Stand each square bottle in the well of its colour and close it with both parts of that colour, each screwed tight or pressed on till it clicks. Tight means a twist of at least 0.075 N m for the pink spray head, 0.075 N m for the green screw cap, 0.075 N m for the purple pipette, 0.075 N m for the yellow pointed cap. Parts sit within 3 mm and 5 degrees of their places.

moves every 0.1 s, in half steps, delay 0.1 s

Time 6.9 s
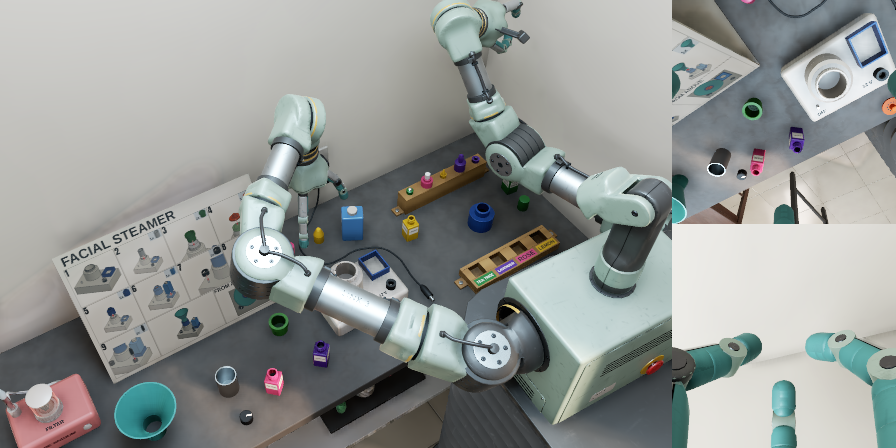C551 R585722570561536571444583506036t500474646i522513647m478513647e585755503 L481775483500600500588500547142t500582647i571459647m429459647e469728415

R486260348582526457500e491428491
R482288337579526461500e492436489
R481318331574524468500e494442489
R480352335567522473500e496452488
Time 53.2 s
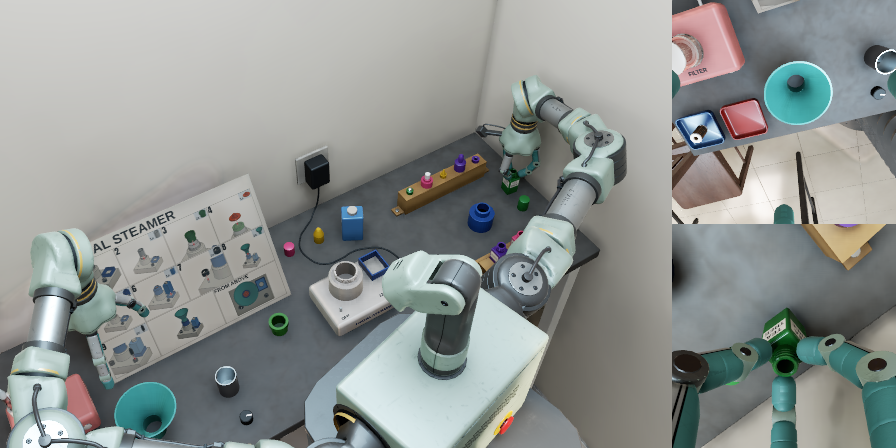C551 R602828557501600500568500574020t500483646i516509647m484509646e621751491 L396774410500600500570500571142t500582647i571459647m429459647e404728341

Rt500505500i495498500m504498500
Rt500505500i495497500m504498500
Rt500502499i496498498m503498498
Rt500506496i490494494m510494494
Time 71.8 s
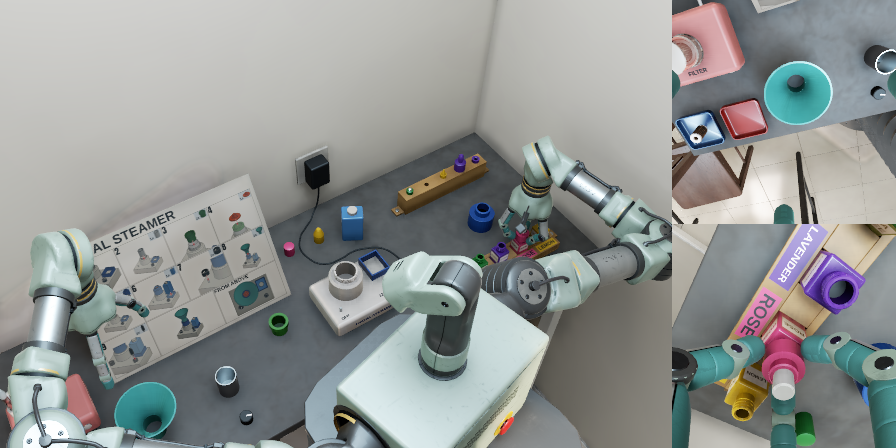C551 R600826507500600500442500581030t500477646i519511646m480511646e647777456 L396774410500600500570500571142t500582647i571459647m429459647e404728341

R500494498500450500500
R502494498502414500500i502501500e505472505
R502494498502386500500
R502496498500368500500t500499500i502501500m499501500e507460507
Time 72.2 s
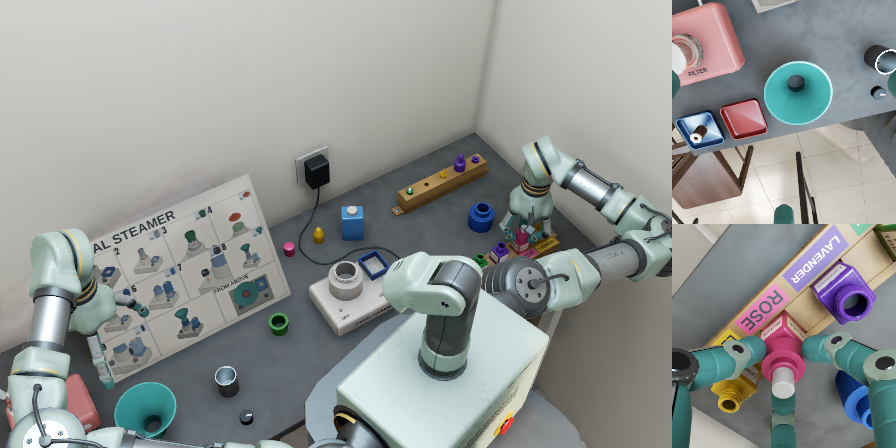C551 R600826507500600500421500561030t500477646i520511646m480511646e648774456 L396774410500600500570500571142t500582647i571459647m429459647e404728341

R500496498500362500500t500498500i501501500
R500496498500360500500t500498501m499501501e504462510
R500496498500358500500t500498501m499501501
R499496496500358500500i501500500e501468508
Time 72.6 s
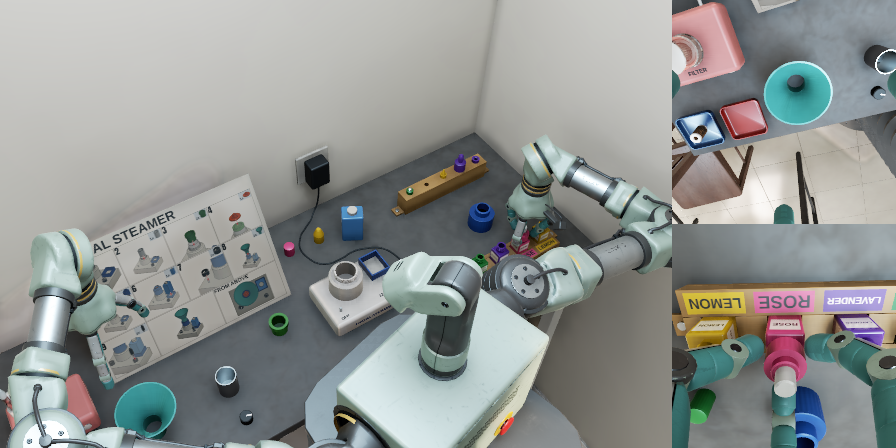C551 R600826507500600500402500480034t500475646i521513646m478512647e649766457 L396774410500600500570500571142t500582647i571459647m429459647e404728341

R500496498500358500500
R500496498500358500500
R502498498500358500500e501464508
R502498498500358500500
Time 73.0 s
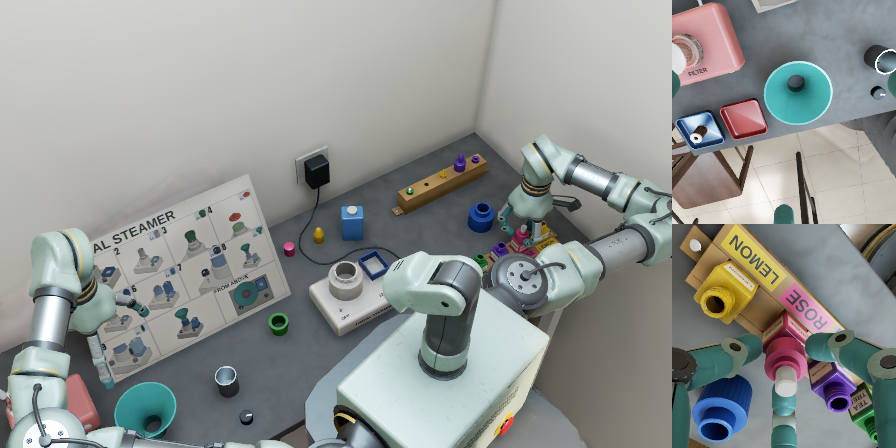C551 R599826507500600499445500417035t500475647i522512646m478513647e650760458 L396774410500600500570500571142t500582647i571459647m429459647e404728341

R502498498500358500500e499476506
R500496498500358500500
R500496498502358500500
R499496496500358500500e499474506
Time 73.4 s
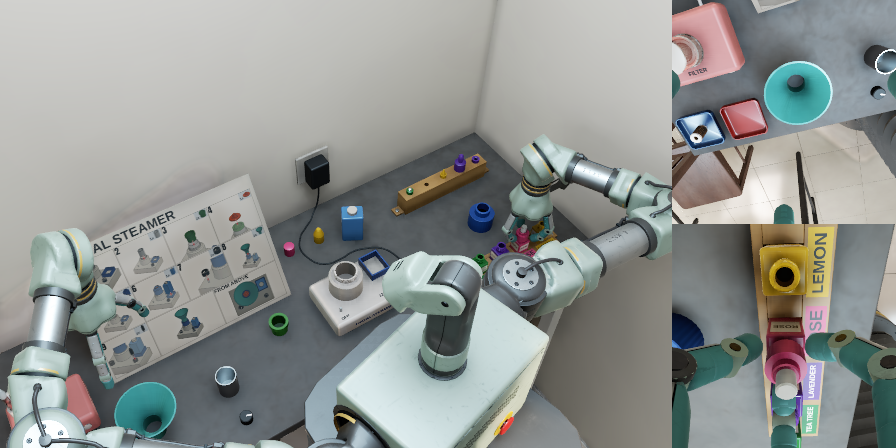C551 R600826507500600500520500402035t500475647i522512646m478513647e650756459 L396774410500600500570500571142t500582647i571459647m429459647e404728341

R499496496500358500500
R500496498500358500500
R502496498500358500500e497476507
R502496498500358500500
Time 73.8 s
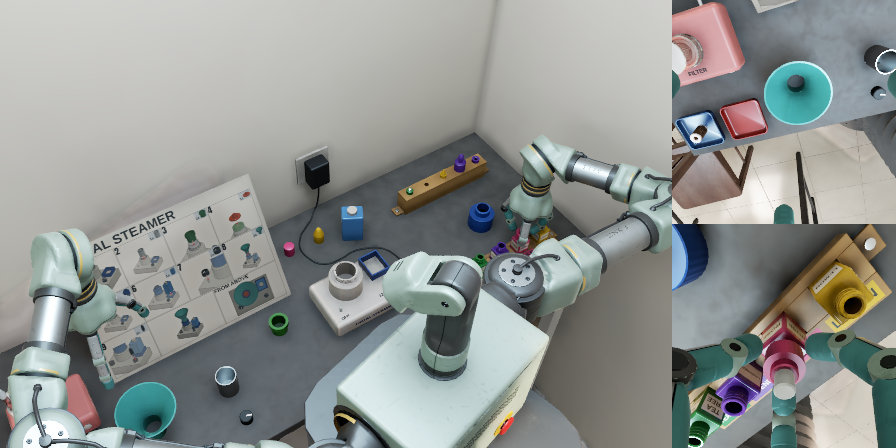C551 R599826507500600500583500445035t500475647i522512646m478513647e649751459 L396774410500600500570500572142t500582647i571459647m429459647e404728341

R502496498500358500500e495482507
R502498498500358500500
R500498498500360500500
R500496498500376500500e493484509
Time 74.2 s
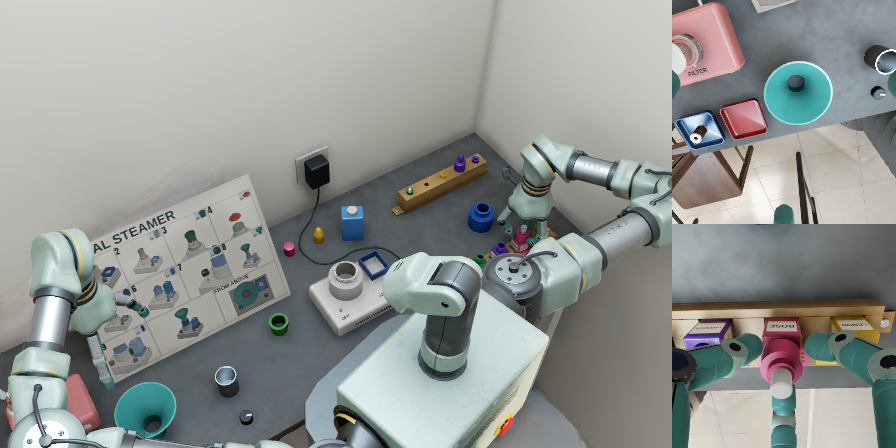C551 R600826507500600500598500520035t500475647i522512646m478513647e649748460 L396775410500600500570500571142t500582647i571459647m429459647e404728341

R499496496500400500500t500504500i497499500m504498500
R500496498500436500500t500505500i496498500m505497500
R501498496t500505500m505497500
Rt500501500i496498500m501499500
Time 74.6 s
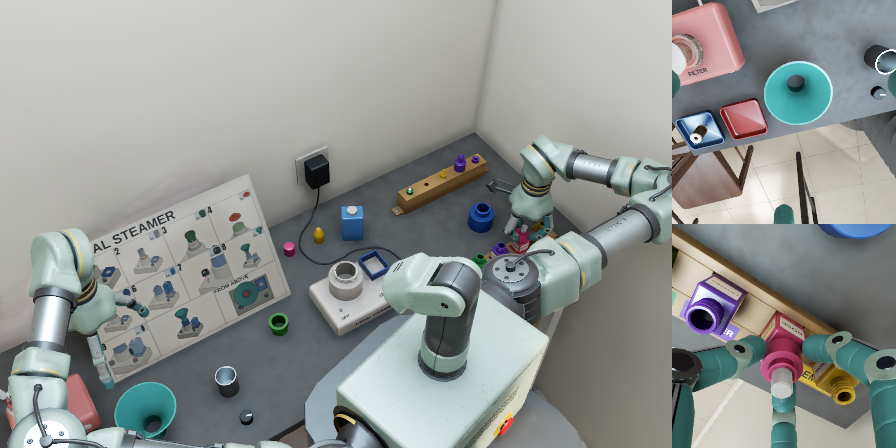C551 R600826507500600500580500560028t500478647i519511646m481511647e649746460 L396774410500600500570500571142t500582647i571459647m429459647e404728341

Rt500499500i496498500
Ri496498500
Rt500502499i499500499m503498498
Rt500506498i496498498m508496497
Rt500508497i493496496m510495496
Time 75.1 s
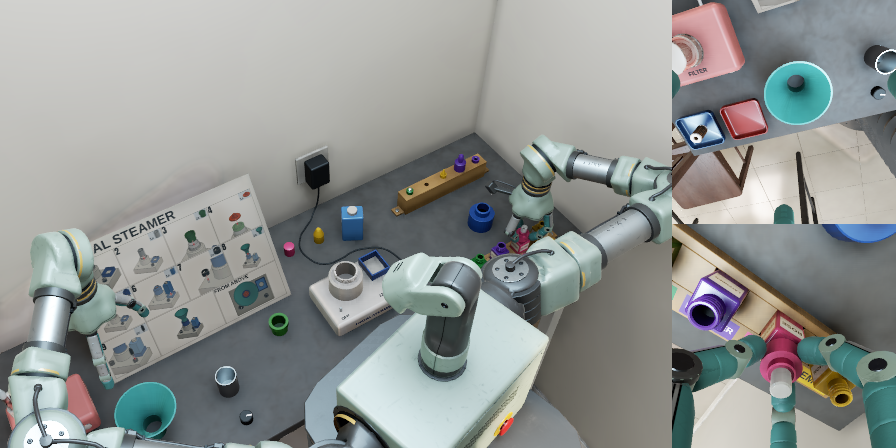C551 R600826507500600500579500561026t500478647i517510646m481510647e649746460 L396774410500600500570500571142t500582647i571459647m429459647e404728341

hold
R500496498500504500500m509494496
R500496498500524500500i493496497
R500496498500550500500i492496497
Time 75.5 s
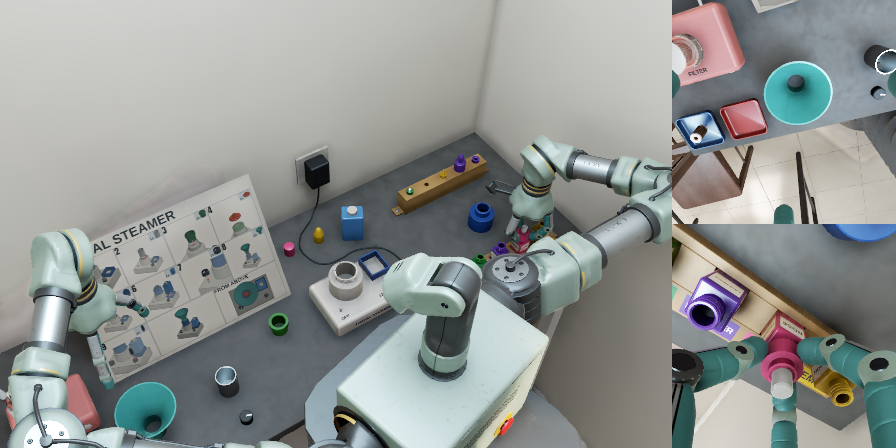C551 R600826507500600500581500559024t500479646i517509646m483511647e649746460 L396774410500600500570500571142t500582647i571459647m429459647e404728341

R500498498502586500500t500507498e500516502
R500498498502614500500t500508497i492496496
R500498498502632500500m509493496
R500498498500638502500i491496496e502524500
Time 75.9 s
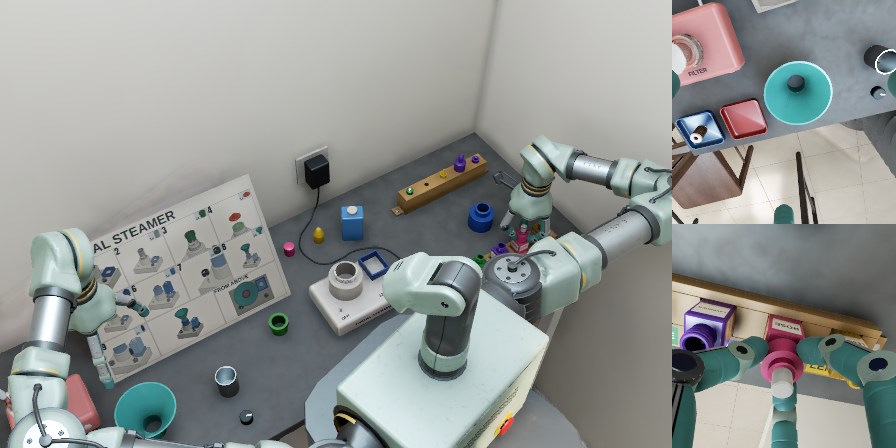C551 R600826507500600500600500509024t500479646i517509646m483511647e649748460 L396774410500600500570500571142t500582647i571459647m429459647e404728341

R500498498500640502500t500509497i490495496m510492495
R500498498500642502500t500509496i490495495m511492494e501530496 Le501498504
R499498496500642500500
R499498496500642500500e498528500
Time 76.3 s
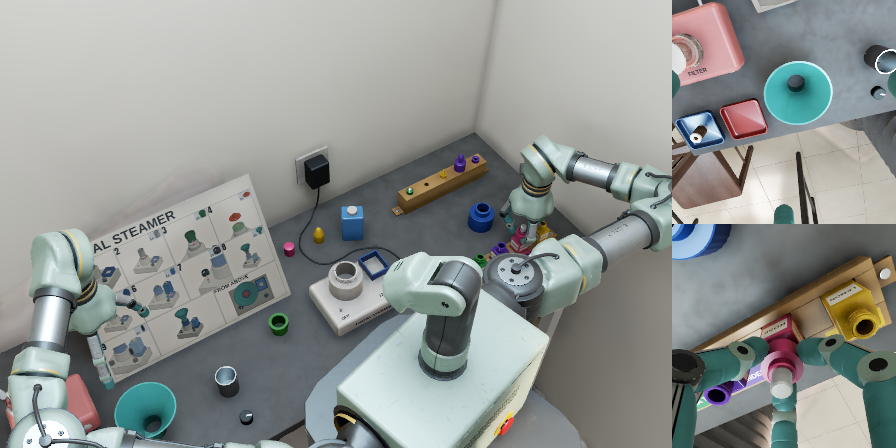C551 R600826507500600500577500436024t500479646i516509646m483511647e650752459 L396775410500600500570500571142t500582647i571459647m429459647e404728341

R500498498500642500500
R500498498500642500500e500532498
R500498498502642500500
R500498498502644500500
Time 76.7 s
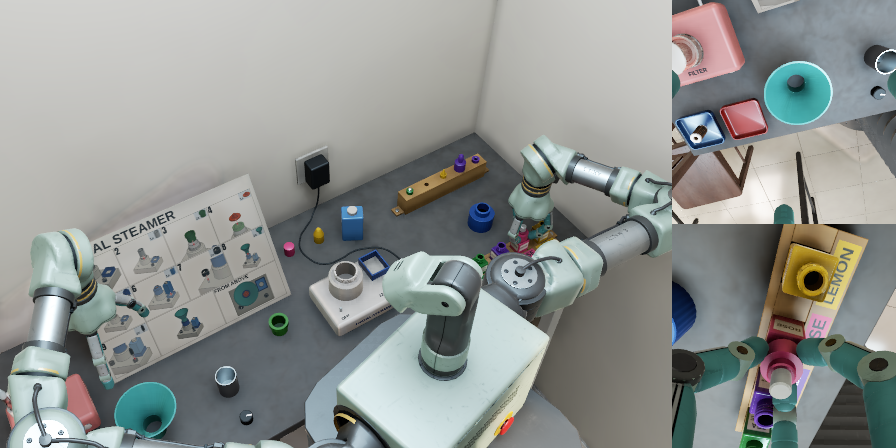C551 R599826507500600500510500400024t500479646i516509646m483511646e650757458 L396774410500600500570500571142t500582647i571459647m429459647e404728341

R500498498500642500500e500528498
R502498498500642500500m510491495
R502498498500642500500e496538499
R502498498500642500500
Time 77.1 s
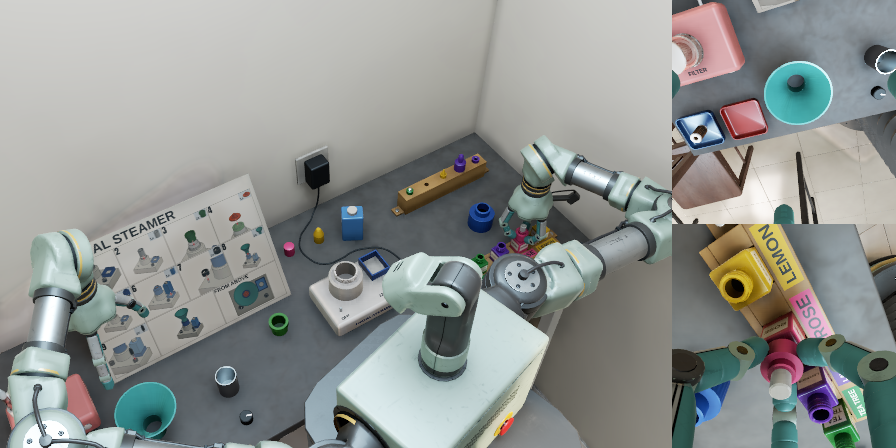C551 R599826507500600500437500423024t500479646i516509646m483510647e650761458 L396775410500600500570500572142t500582647i571459647m429459647e404728341

R500498498500644500500
R500500498500642500500e496534499
R500500498500642500500
R500498498500642500500e492544499
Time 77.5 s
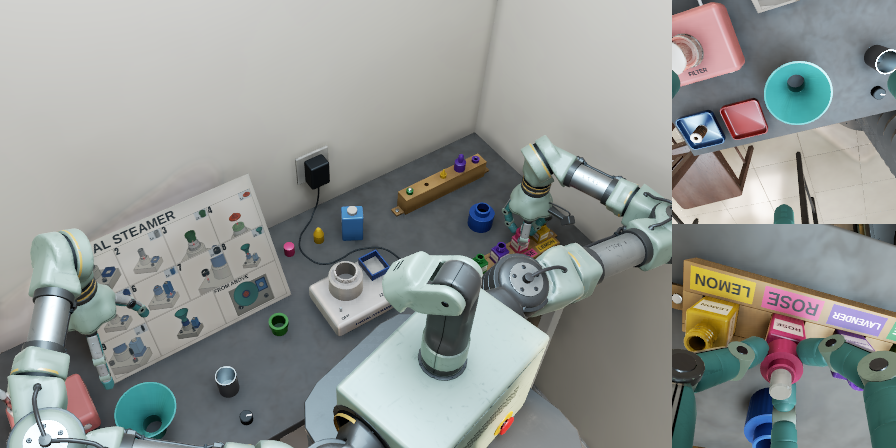C551 R599826507500600500400500490024t500479646i516509646m482510647e649767457 L396775410500600500570500571142t500582647i571459647m429459647e404728341

R502498498500642500500
R502498498500640500500
R501498496500624500500e490538500
R499498496500600500500i488498496m507489495
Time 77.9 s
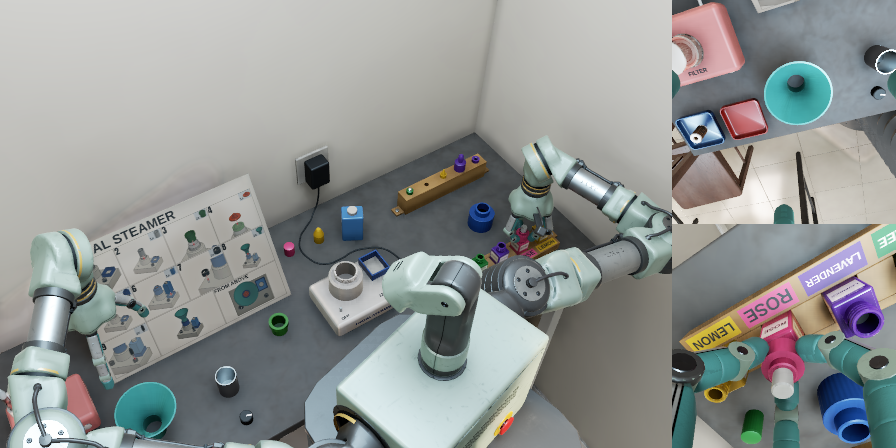C551 R600826507500600500421500562023t500480646i518507646m485512646e648773456 L396774410500600500570500572142t500582647i571459647m429459647e404728341

R499498496500564500500i486499495m506488495
R500498498500534500500i485502495m504486495
R500498498
Ri486505496m505484495
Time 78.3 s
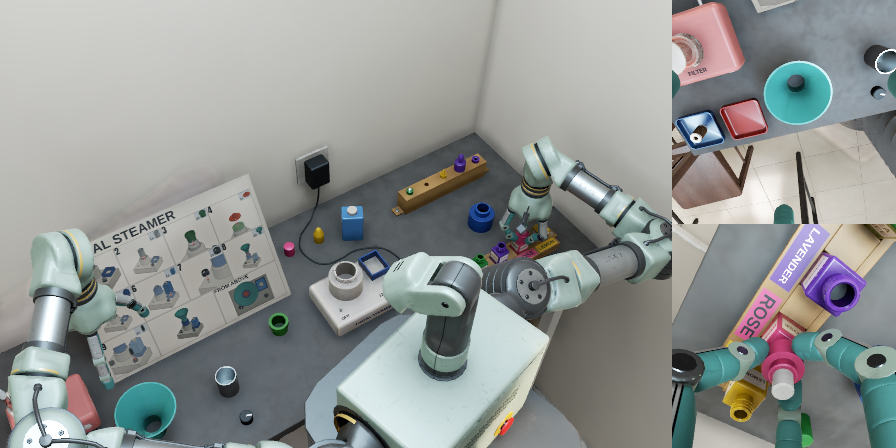C551 R599826507500600500442500581023t500480646i518504645m486513646e647776456 L396774410500600500570500572142t500582647i571459647m429459647e404728341

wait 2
Rt500504499i494500499m504494498
Rt500499500i500499500m501500500
Rt500499500i501501500m499500500
Rt500498500i502502500m497500500
Rt500497500i502503500m496501500
Rt500496500i502503500m496501500
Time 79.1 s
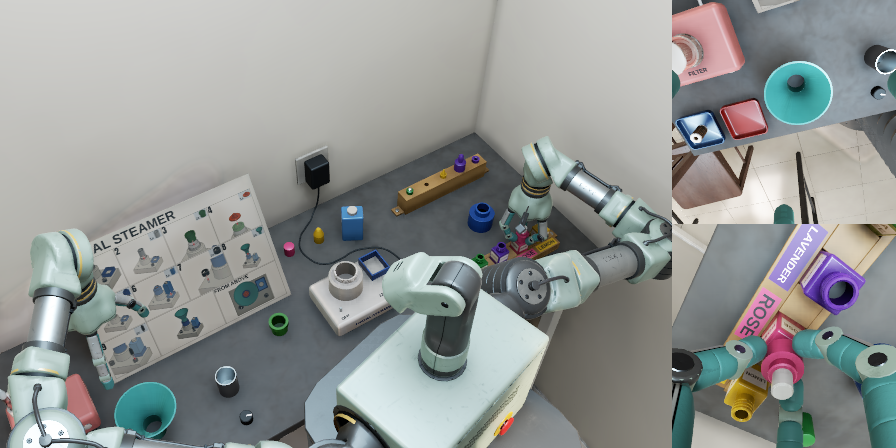C551 R599826507500600500442500581028t500477647i521505646m484515646e647776456 L396774410500600500570500571142t500582647i571459647m429459647e404728341

Rt500498500
Ri502503500m497500500
Ri501504500m497499500
Rt500499500i501505501m497498500
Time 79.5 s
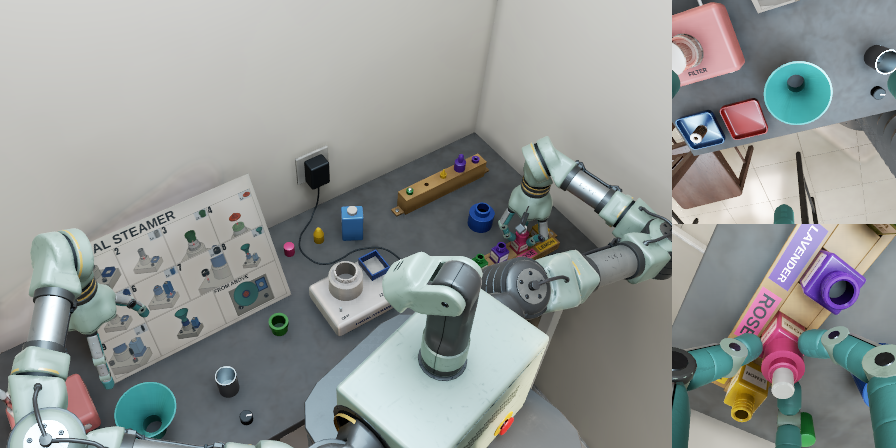C551 R599826507500600500442500581034t500474647i523508646m480516646e647776456 L396774410500600500570500571142t500582647i571459647m429459647e404728341

hold
Rm498499500
Ri500502500
Ri500501500
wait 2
